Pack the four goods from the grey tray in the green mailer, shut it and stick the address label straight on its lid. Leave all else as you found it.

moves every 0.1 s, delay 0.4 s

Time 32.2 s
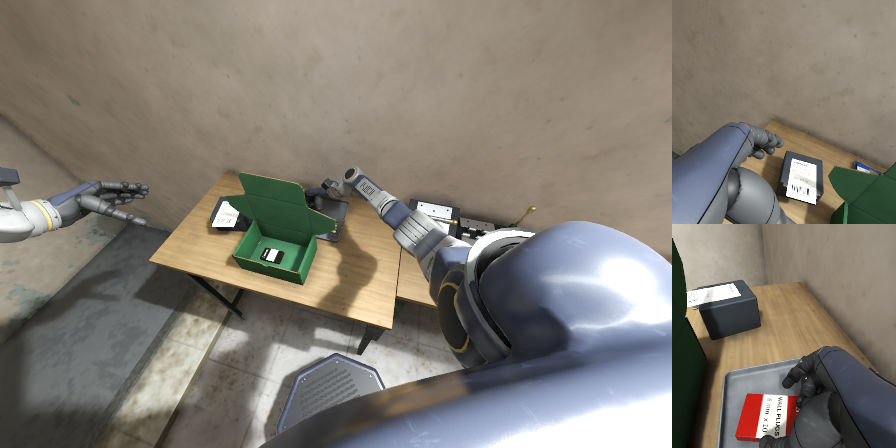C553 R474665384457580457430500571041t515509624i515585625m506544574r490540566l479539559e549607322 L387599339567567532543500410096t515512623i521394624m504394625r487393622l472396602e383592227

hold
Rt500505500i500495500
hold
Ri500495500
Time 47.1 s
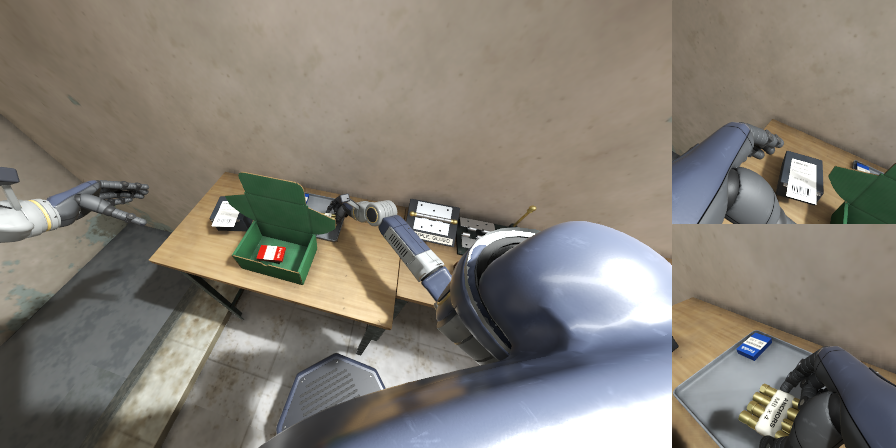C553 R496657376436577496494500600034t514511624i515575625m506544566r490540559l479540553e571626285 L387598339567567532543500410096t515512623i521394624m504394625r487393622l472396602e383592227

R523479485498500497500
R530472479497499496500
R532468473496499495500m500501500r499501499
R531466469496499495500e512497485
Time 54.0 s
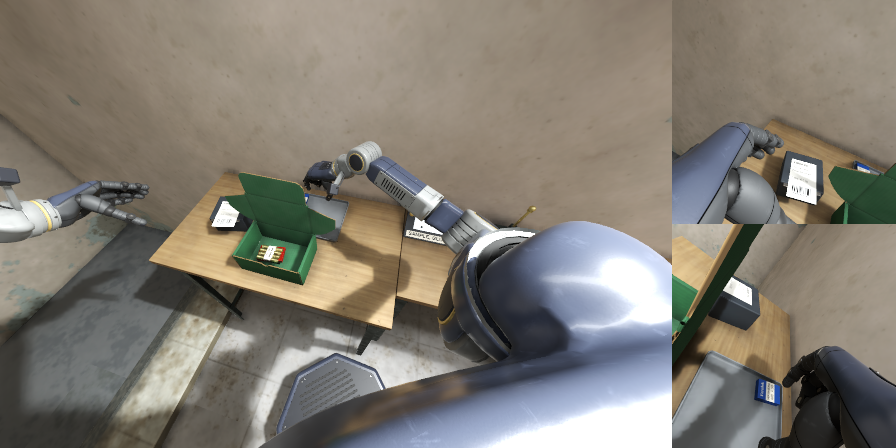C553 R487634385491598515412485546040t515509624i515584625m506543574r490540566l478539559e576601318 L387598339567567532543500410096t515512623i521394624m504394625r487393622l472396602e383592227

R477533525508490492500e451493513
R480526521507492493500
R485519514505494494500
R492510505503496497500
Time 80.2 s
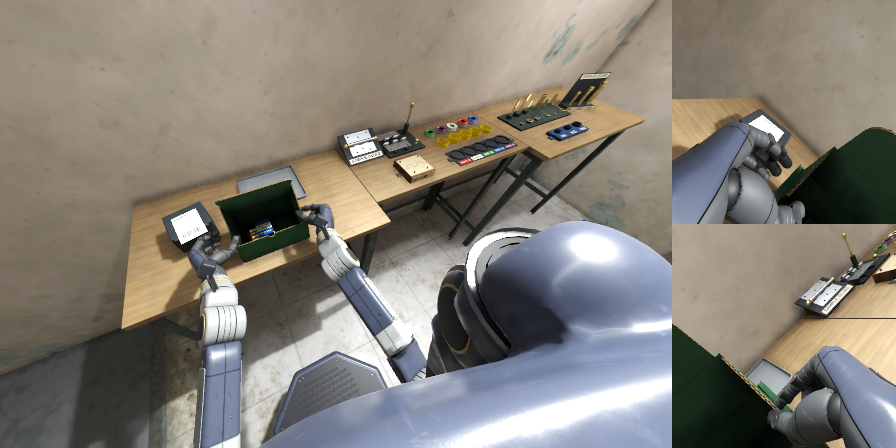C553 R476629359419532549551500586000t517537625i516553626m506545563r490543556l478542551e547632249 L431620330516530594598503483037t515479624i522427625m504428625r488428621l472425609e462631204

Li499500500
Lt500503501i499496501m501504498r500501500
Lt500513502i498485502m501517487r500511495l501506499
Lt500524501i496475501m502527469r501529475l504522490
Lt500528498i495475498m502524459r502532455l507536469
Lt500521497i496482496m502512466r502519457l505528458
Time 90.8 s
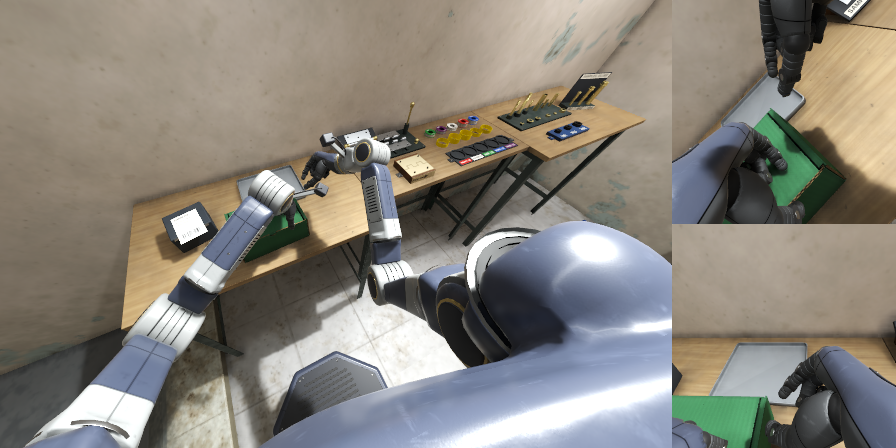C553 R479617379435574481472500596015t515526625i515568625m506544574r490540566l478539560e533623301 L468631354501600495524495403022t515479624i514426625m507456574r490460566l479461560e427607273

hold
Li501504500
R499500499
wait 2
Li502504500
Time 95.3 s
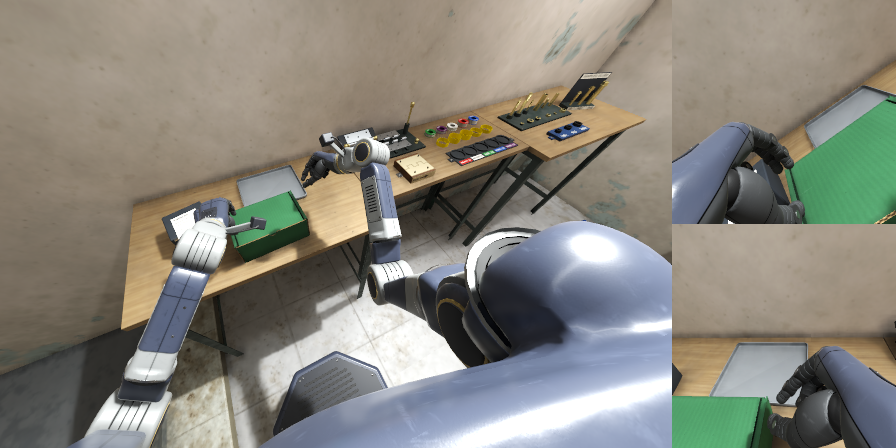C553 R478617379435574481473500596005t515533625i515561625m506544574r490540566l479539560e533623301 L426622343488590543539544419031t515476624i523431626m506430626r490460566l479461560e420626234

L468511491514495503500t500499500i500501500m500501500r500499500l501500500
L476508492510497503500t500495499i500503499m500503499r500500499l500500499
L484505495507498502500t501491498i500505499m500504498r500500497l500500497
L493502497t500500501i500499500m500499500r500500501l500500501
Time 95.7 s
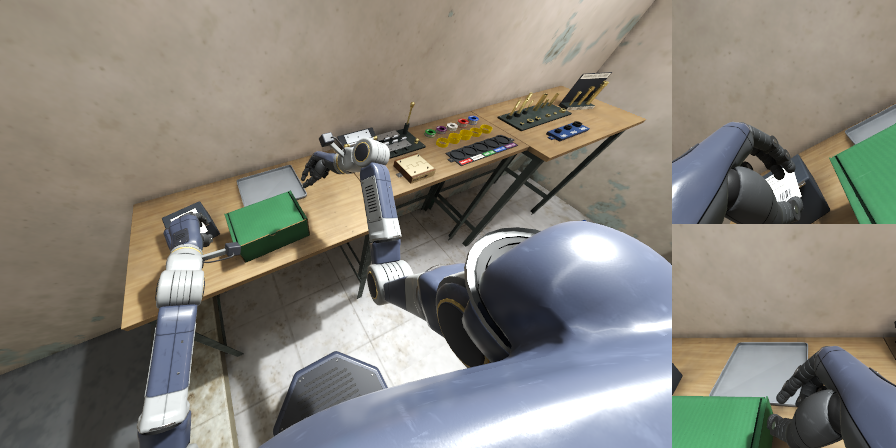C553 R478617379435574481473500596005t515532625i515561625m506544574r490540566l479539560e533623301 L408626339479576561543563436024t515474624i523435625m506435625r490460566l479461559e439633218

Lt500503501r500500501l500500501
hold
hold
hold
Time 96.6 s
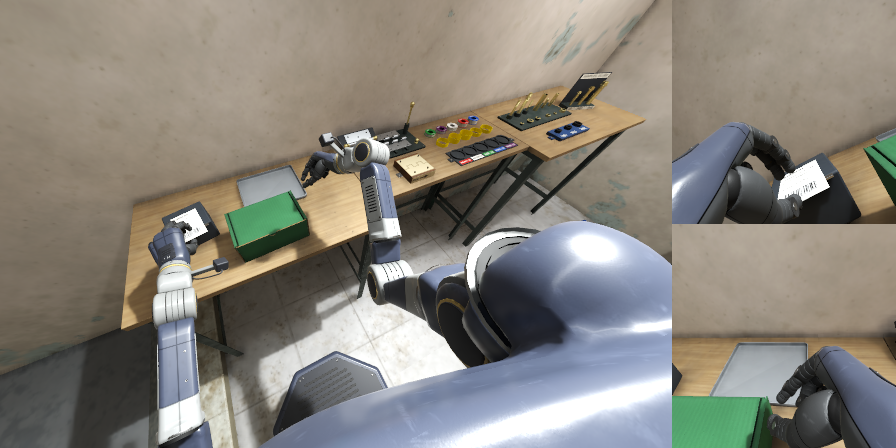C553 R478617379435574481473500596005t515532625i515561625m506544574r490540566l479539560e533623301 L400629337475569568543571445022t515472624i523435625m506435625r490460566l478461559e446634215

L491507511
L494503506
L498501501
Le495499500
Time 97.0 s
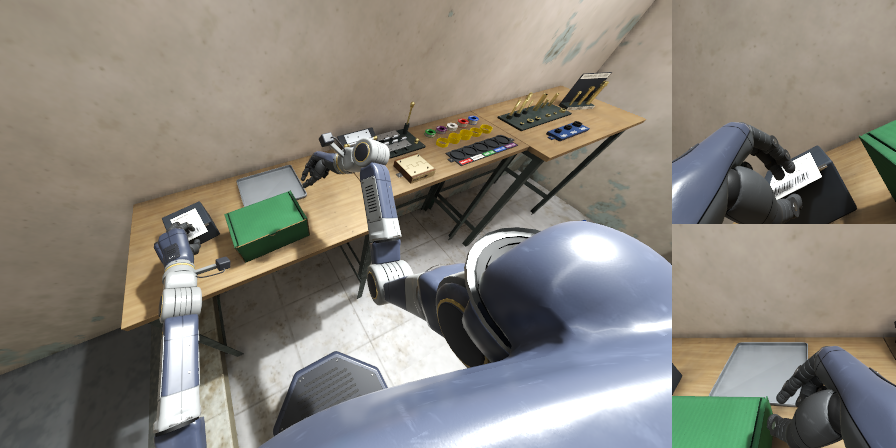C553 R478617379435574481473500596005t515532625i515561625m506544574r490540566l479539560e533623301 L397636342475569568543571444022t515472624i523435625m506435625r490460566l478461559e440633218

hold
hold
L501495500t500496500i500503500m500504500
L501492500t500495500i500504500m500500501
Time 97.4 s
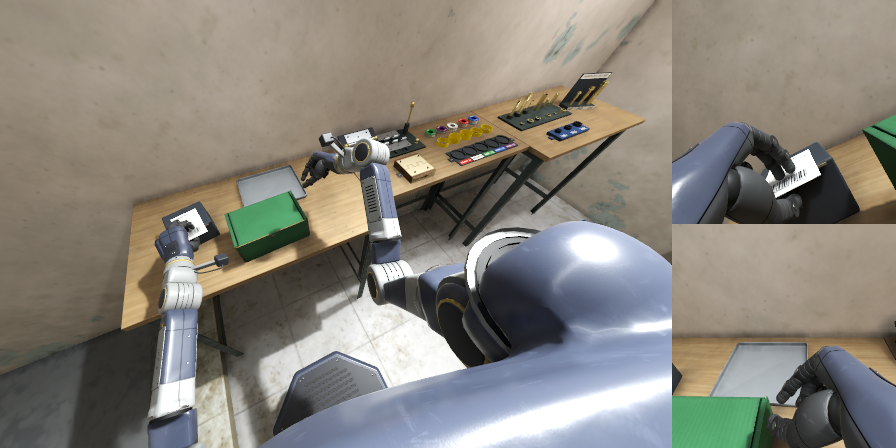C553 R478617379435574481473500596005t515532625i515561625m506544574r490540566l479539560e533623301 L395637344475569568543571445022t515472624i523435625m506435625r490460566l478461559e437633219

L500494499m500499500
L500497498t500496500i500504500m500498500
L501498498t500497500i500504500
L501498498t500497500i500504500
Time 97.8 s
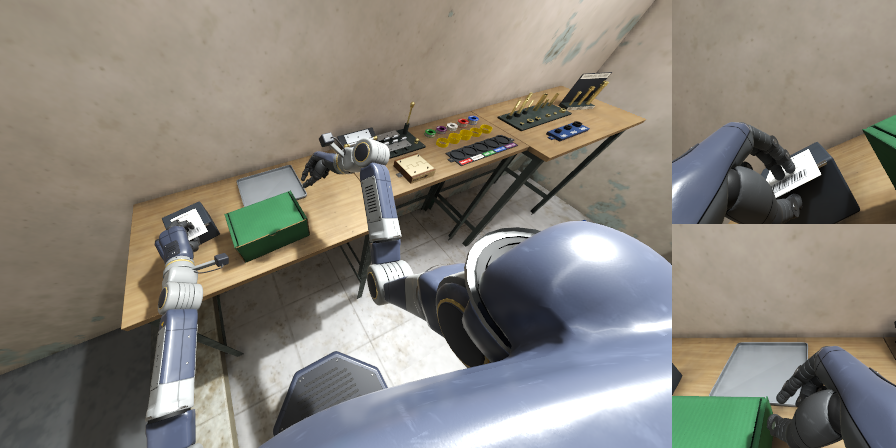C553 R478617379435574481473500596005t515532625i515561625m506544574r490540566l479539560e533623301 L395636345475569568543571444019t515470624i523436625m506436625r490460566l478461559e436632219

L501498498t500496500i500505500
L501499498i500505500
L501499498t500496500i500505500
L501499497t500496500i500505500
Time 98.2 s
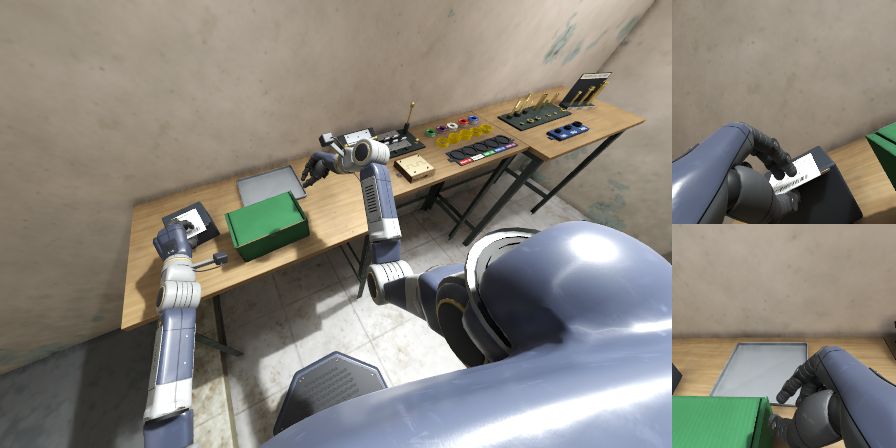C553 R478617379435574481473500596005t515532625i515561625m506544574r490540566l479539560e533623301 L395635344475569568543571445013t515466624i523441625m506435625r490460566l478461559e436632219

L501499497i500503500
L501497498t500499499m500502499
L501490498t500494497i499505497m500504498r500500499l501500499
L501480498t501489496i498508497m500506498r500500497l501500497
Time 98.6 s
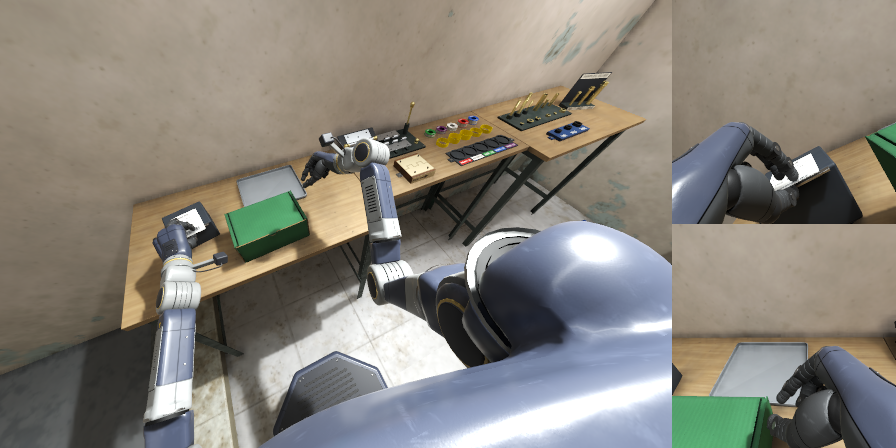C553 R478617379435574481473500596005t515532625i515561625m506544574r490540566l479539560e533623301 L396635344475569568543571444006t515462624i524446626m506435625r490460566l478461559e437633219

L502474498t501488495i498508496m500506498
L501470499t501495499i499503499m500502500r500500497
L500464499t501498499m499500500r500500497l501500498
L500460499t501496499i499504498l501500498
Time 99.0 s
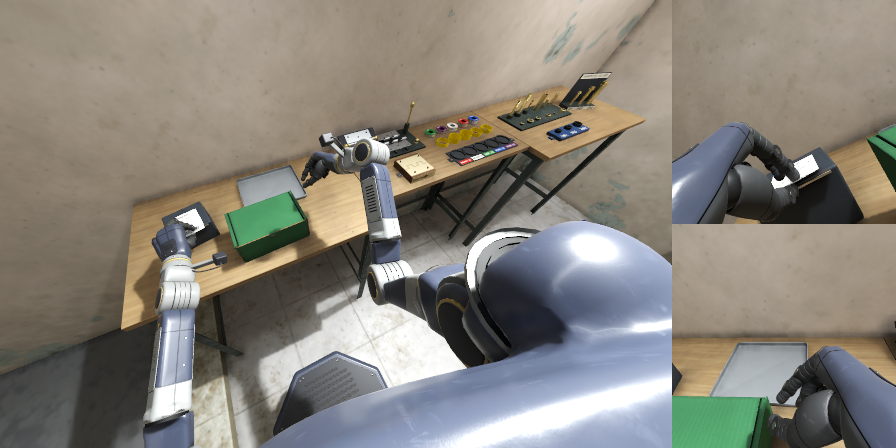C553 R478617379435574481473500596005t515532625i515561625m506544574r490540566l479539560e533623301 L396632343475569568543571445001t515459623i524448625m506437624r490460565l479461559e435632218

L501465499m500501500r500500497l500500498e473491509
L501473499t501499500i499503499m501500500r500500497l500500498
L500485499t501498500m500501500
L501494499t501497499i499504499r500499498l500499498
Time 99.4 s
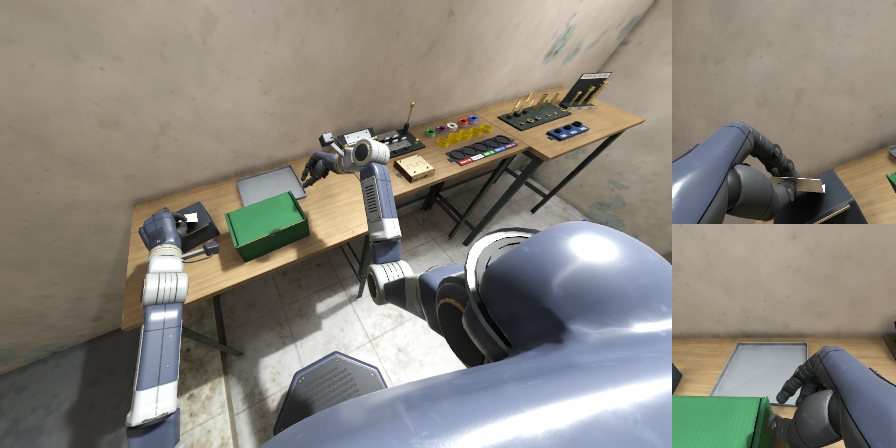C553 R478617379435574481473500596005t515532625i515561625m506544574r490540566l479539560e533623301 L396618343475569568543571445000t515458623i524448625m506439624r490460562l479461556e426630221

Lt501498499i499503499
Li499504499r499498499
L502500500l500499500
L512500502503499498500
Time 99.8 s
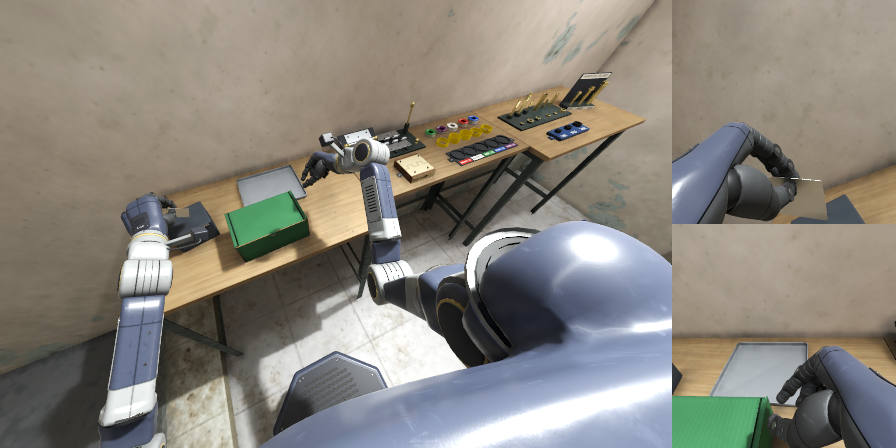C553 R478617379435574481473500596005t515532625i515561625m506544574r490540566l479539560e533623301 L396608343475569568543571444000t515458623i523449625m506439624r491460559l479461553e421628223

L525500505505499496500i500503499
L538501509507499494500
L544501511509499493500
L547501512510499493500i499502499
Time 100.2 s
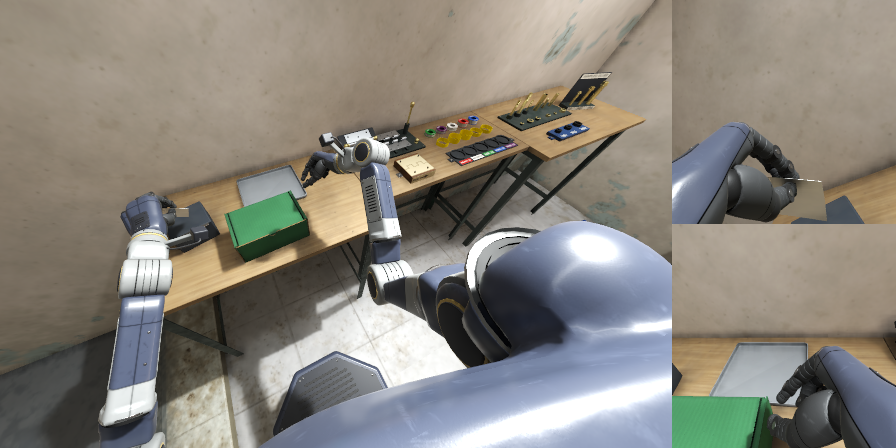C553 R478617379435574481473500596005t515532625i515561625m506544574r490540566l479539560e533623301 L397608344475568569544571445000t515459623i523449625m506439624r490458558l478459552e423629224

L547501512510499493500e508501511
L547501511510499492500e502498514
L546501511510499492500
L545500511510499493500
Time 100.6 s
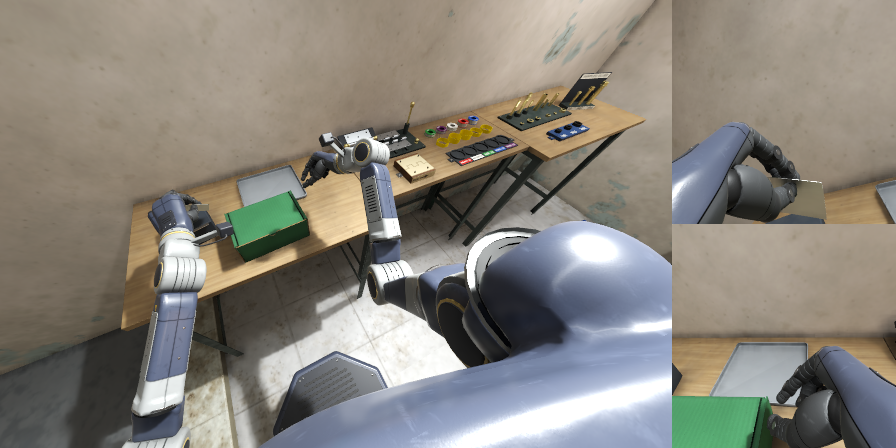C553 R478617379435574481473500596005t515532625i515561625m506544574r490540566l479539560e533623301 L411609348479563575550572453000t515459623i524450625m506439624r490458558l478459552e430631226

L542500510509499493500
L534500508507499494500
L524500506505500496500t502497500
L512500502
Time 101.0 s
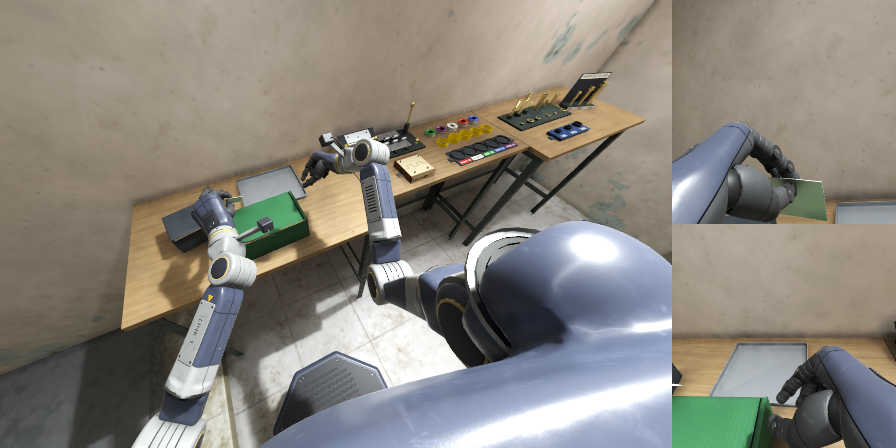C553 R478617379435574481473500596005t515532625i515561625m506544574r490540566l479539560e533623301 L435609354485552584560572466000t515459623i523449625m506439624r490458558l478459552e432630234

L503500499501500499500
L500499499i499503499m500501500
Li499504499
L500501499
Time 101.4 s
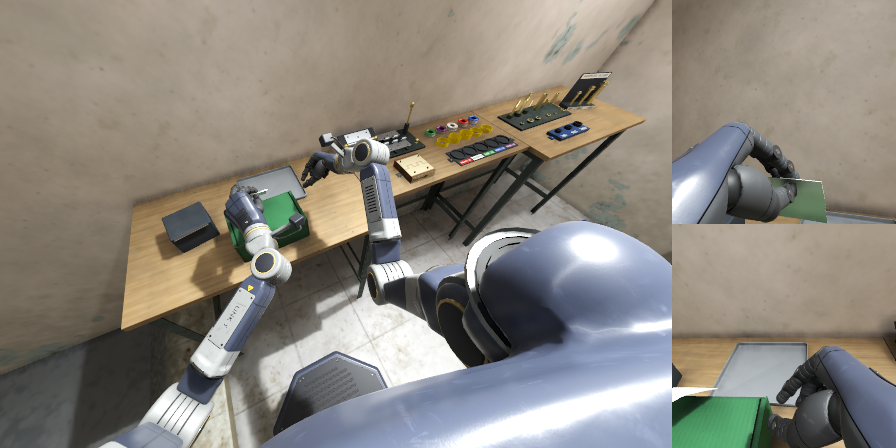C553 R478617379435574481473500596005t515532625i515561625m506544574r490540566l479539560e533623301 L448609358488545588566570473000t515459623i523449625m506439624r490458558l478459552e433629240

L501509496502501501500
L502517492504501502500
R500499499 L503520490505501502500
L505520490505501502500t501496499m500502499
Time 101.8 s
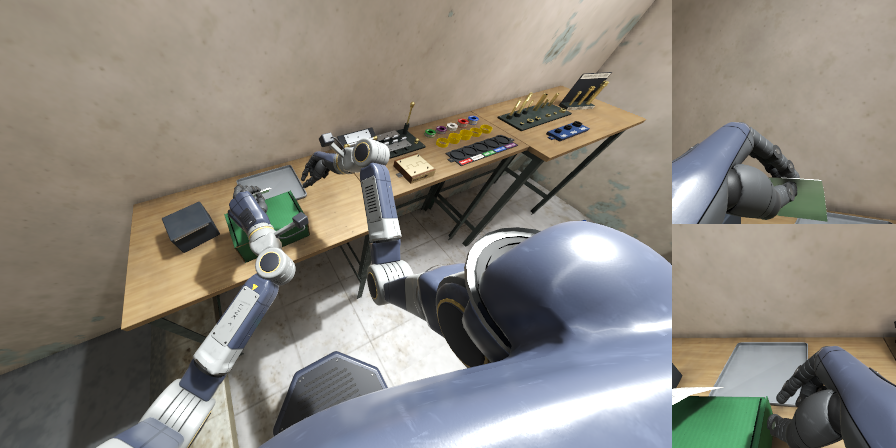C553 R478617379435574481473500596005t515532625i515561625m506544574r490540566l479539560e533623301 L448609358488545589566570474000t515458624i523449626m506439624r490458558l478459552e433629241

L505521489505500502500
L505521489505500502500
L505520489505500502500t502495498i499505498
L504517491504500502500t502494498m500502499
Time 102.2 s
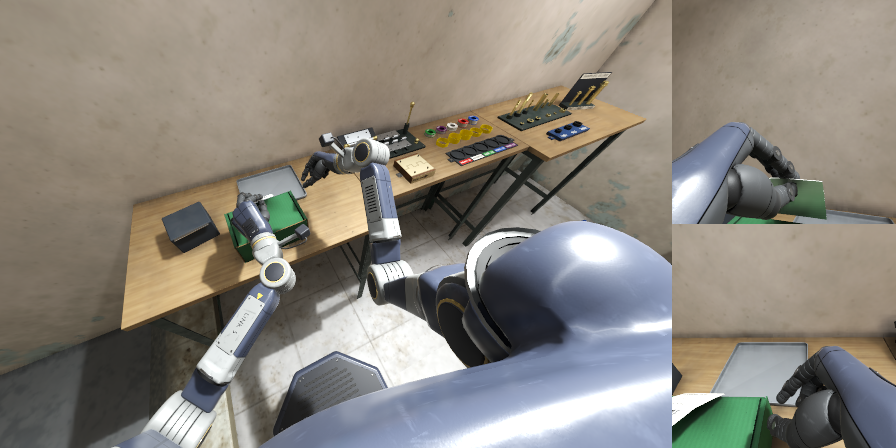C553 R478617379435574481473500596005t515532625i515561625m506544574r490540566l479539560e533623301 L449616355488539591564573477000t515459624i523449626m506439624r490458558l478459552e435631234

L503510494t502492498i499506498m500503499r500499499l500500499
L501502497501500501500
L500500499t502492497r500499498l500499499
Lt502491497i498508497m500503499
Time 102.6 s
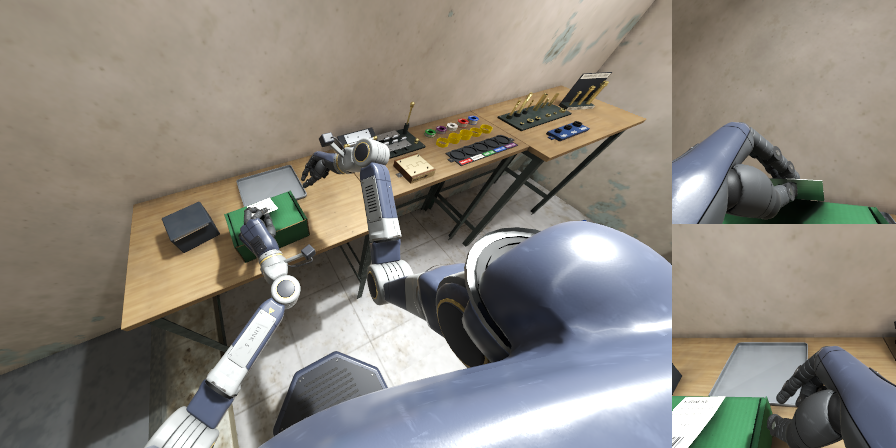C553 R478617380435574481473500596005t515532625i515561625m506544574r490540566l479539560e533623301 L452625351487532594561577482000t515458624i524449626m506440624r490458558l478459552e437632229

R498500498 Lm500504499
R488502497501499500500 L499499498500502500500i497508497
R477505495502499500500 L498499496500503500500t502490497
R471508494502498501500 L497499495500503500500t502489496
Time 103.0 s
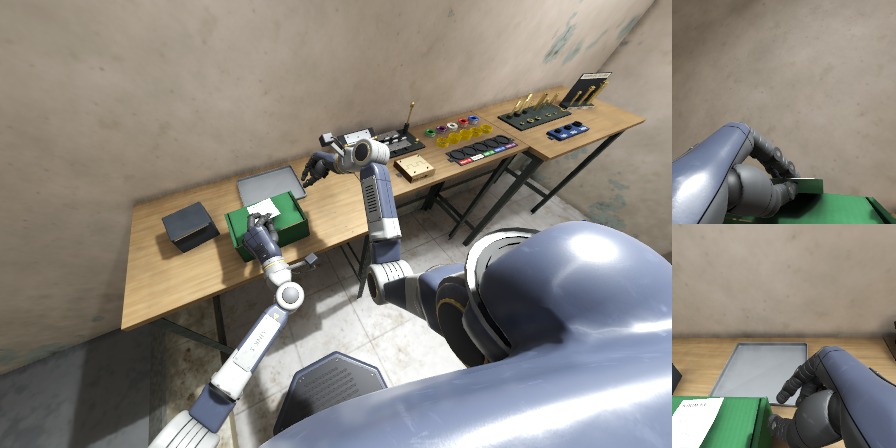C553 R478617380435574481473500596005t515532625i515561625m506544574r490540566l479539560e533623301 L452627350487531594560578483000t515458624i524449626m506441624r490457556l478458551e437632229

R470509494502498501500 L497499496500504500500i498508497
R472507494 L498499496500504500500
R478505495501499501500 L498500496500503500500i498509496
R488503497 L499500497500502500500
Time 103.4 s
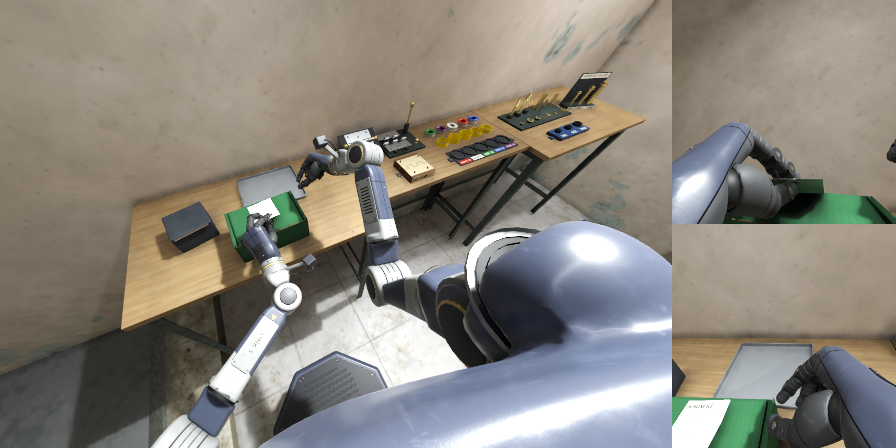C553 R473618379435574482472499596005t515532625i515561625m506544574r490540566l479539560e532624300 L452627350489531595560578481000t515458624i524450626m506442624r490457556l478458551e438632227

Lt503488495m500504498
L501499499
hold
R500499499
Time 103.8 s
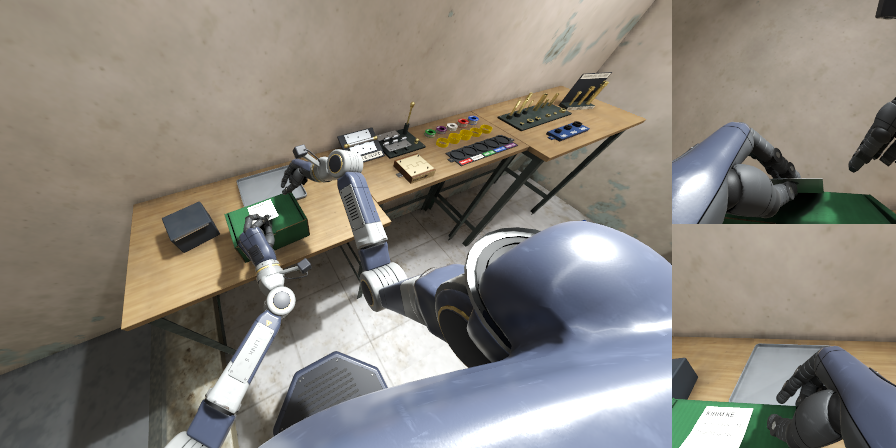C553 R461622377435574481469497595005t515532625i515561625m506544574r490540566l479539560e529624298 L451627348494531595559578478000t515458624i524450626m506442624r490457556l478458551e441633221

hold
R494500496
R484502490
R477505486
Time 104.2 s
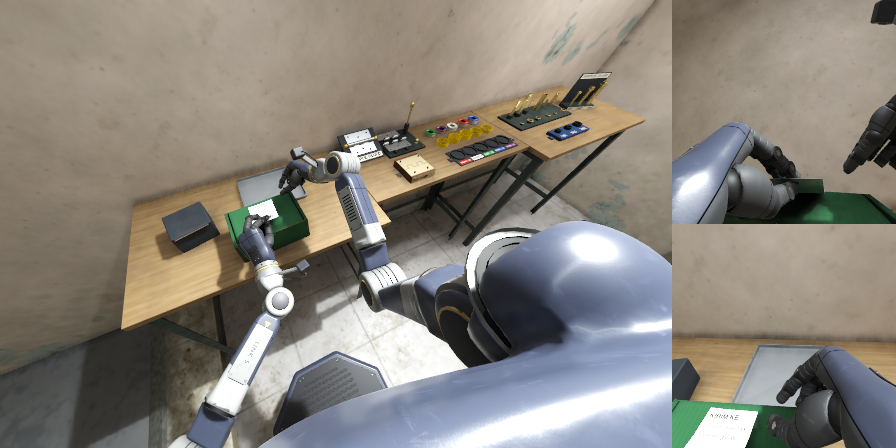C553 R461622377435574481469496595005t515532625i515561625m506544574r490540566l479539560e529624298 L451627348495531595559578478000t516458624i525450625m506442624r490457556l478458551e441633221

R474506485
R477508487
R484509490
R490509494
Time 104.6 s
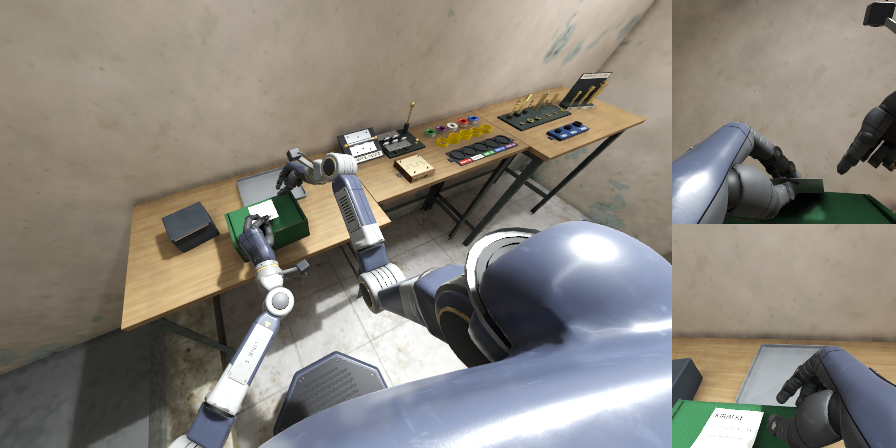C553 R456623374435574481469496595005t515532625i515561625m506544574r490540566l479539560e528624297 L451627348495531595559578478000t516458624i525450625m506442624r490457556l478458551e441633221

R493509496
R494510496
R494511496
R496509496
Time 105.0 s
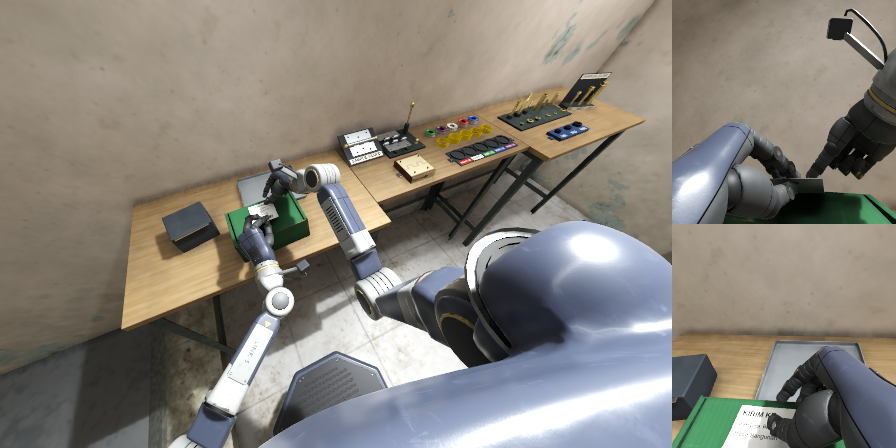C553 R447627370435574481469497595005t515532625i515561625m506544574r490540566l479539560e527625294 L451627348495531595559578478000t516458624i525450625m506442624r490457556l478458551e441633222

hold
R499504498
Rt497499500 Lt504488496i496509497
hold
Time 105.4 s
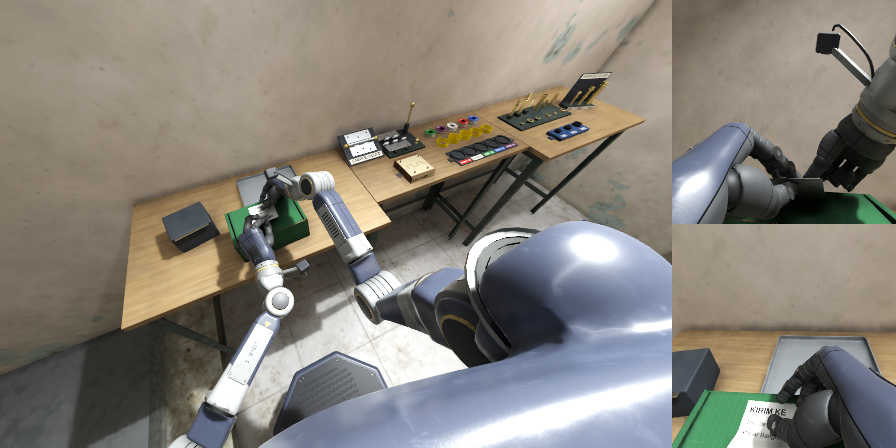C553 R444631369435573482469496595005t517533624i515561625m506544574r490540566l479539560e527626293 L451627349495531595559578478000t515458624i525450625m506442624r490457556l478458551e441633222

Rt496498500 Lt502494498i498505498m500502499
Lt500500499i501500500m500501500
Rt495498500 Lt500501500i501498500m500498500
Lt501502500i501497500m500497500
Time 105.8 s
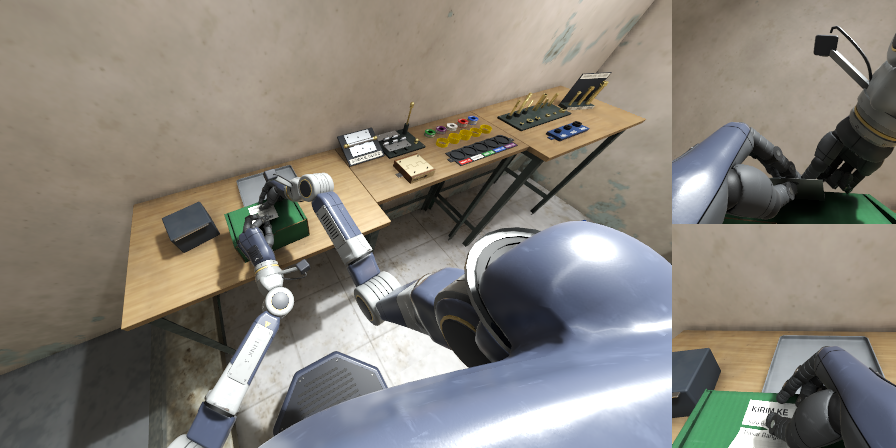C553 R444631369434573482469496595004t517533624i516561625m506544574r490540566l479539560e526626293 L451627349495531595559578478000t515458624i524450626m506442624r490457556l478458551e441633222

Rt495498500 Lt501503500i501494501m500495500
Rt494498500 Lt501509500i502484500m500491501r500501502l500501501
Rt494497501 Lt501516500i502477500m500487501r500503503l501502505
Lt501518500i500483500m500491501r500502506l500501503
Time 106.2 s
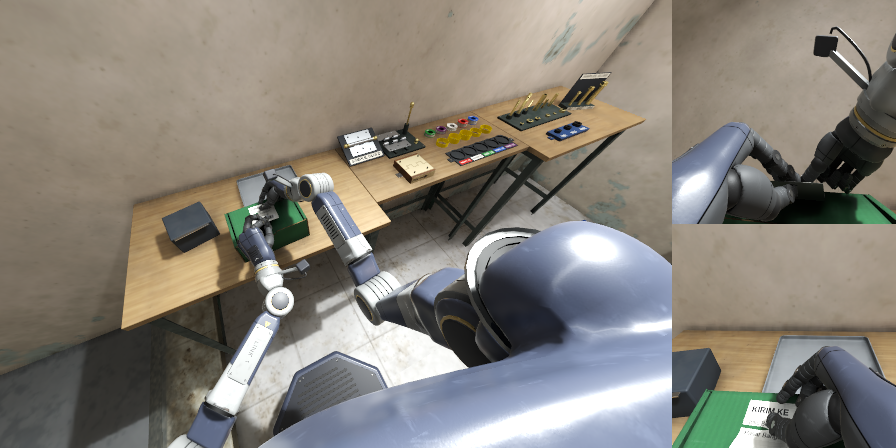C553 R444631369434573482469496595004t517533624i516561625m506544574r490540566l479539560e526626293 L451627349495531595559578478000t514460624i524451625m506441624r490457556l478458551e441633222

Rt494497501 Lt502516499i499491499m500497500r500501504l501502505
Lt503510499m500502500r500500503l501501504
Lr500500502
Rt494499500 Lr500500502l500500502
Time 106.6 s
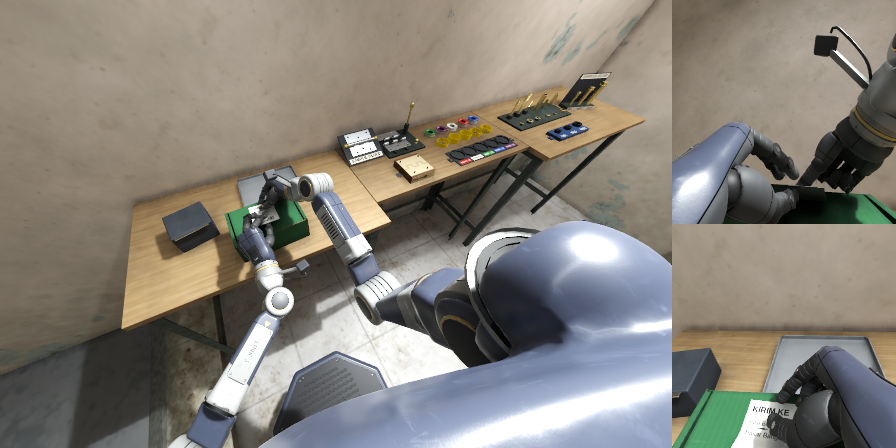C553 R444631369434573482469496595005t516533624i516561625m506544574r490540566l479539560e526626293 L451627349495531595559578478023t514471624i525435626m507430625r490459558l478459554e441633222

Lt502502501r500500502l500500502
Rt493499500 Lt502501501r500500502
Lt502500501r500500502
Rt493499499 Lt503499501
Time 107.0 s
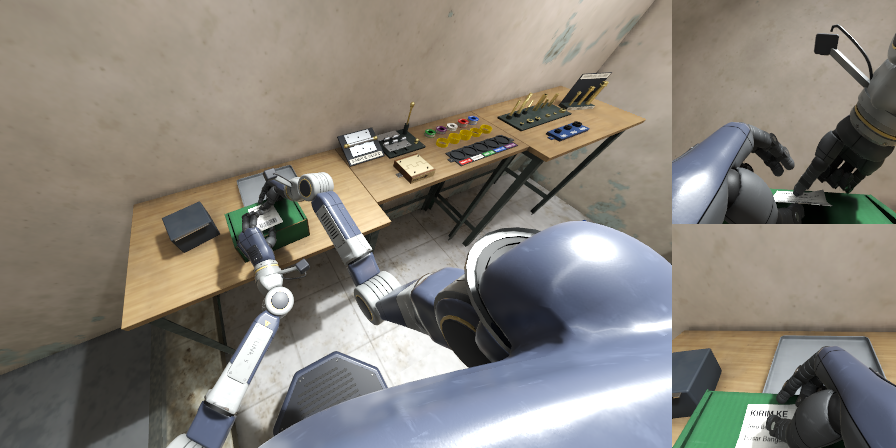C553 R444631368434573482469496595006t516531625i516561625m506544574r490540566l479539560e526626293 L451627349494531595559578478035t515481623i524431625m507430625r490460563l479461558e441633222

Lt503498501r500500501
Lt502498501
Rt493500500 Lt502498501
Lt501498501
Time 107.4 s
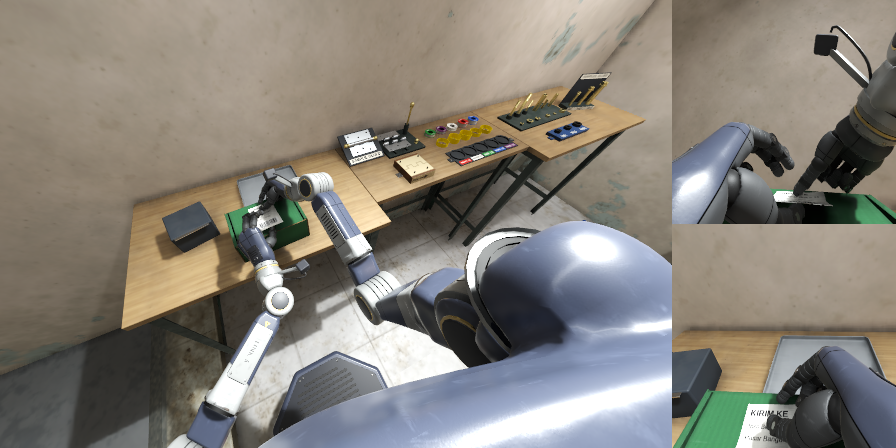C553 R444631369434573482469496595006t515532625i516561625m506544574r490540566l479539560e526626293 L451627349495531595559578478035t515480624i524431625m507430625r490460565l479461560e441633222

Lt499498500
hold
Lt498499499
hold
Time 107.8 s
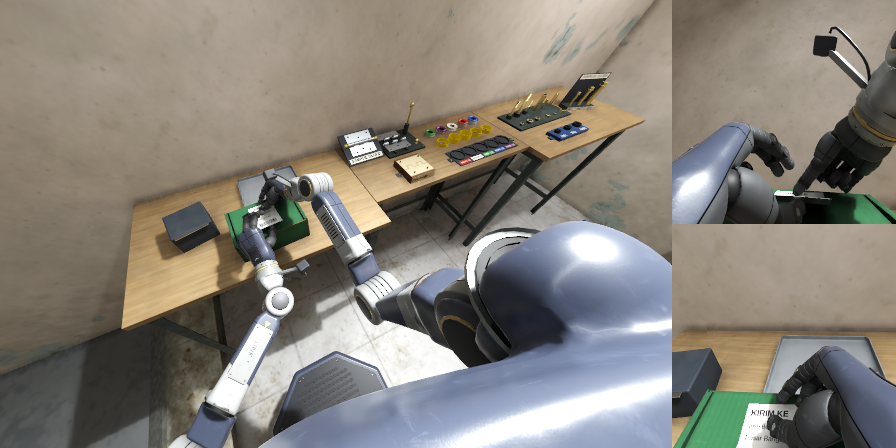C553 R444631368434573482469496595006t515532624i516561625m506544574r490540566l479539560e526626293 L451627349495531595559578478032t517478625i524431625m507430625r490460566l479461560e441633222

Rt493500499
hold
hold
L500500500
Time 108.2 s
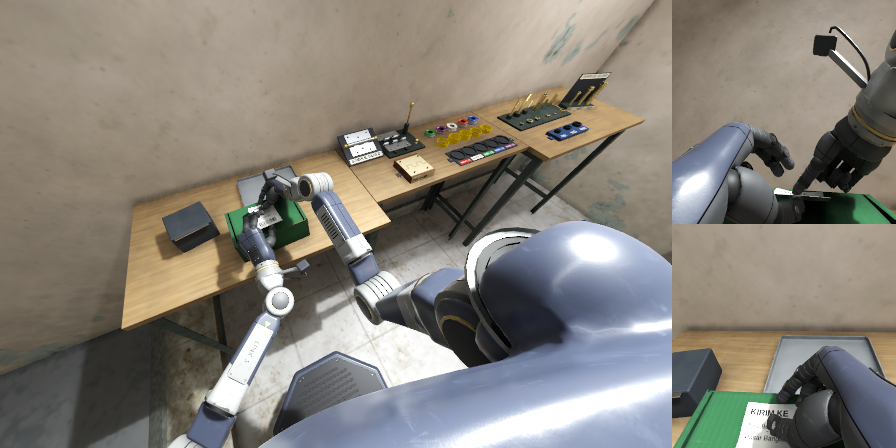C553 R444631369434573482469496595005t515532625i516561625m506544574r490540566l479539560e526626293 L451627349495531595559578478030t515476624i524431625m507430625r490460566l479461560e441633222

hold
L500500500
hold
hold
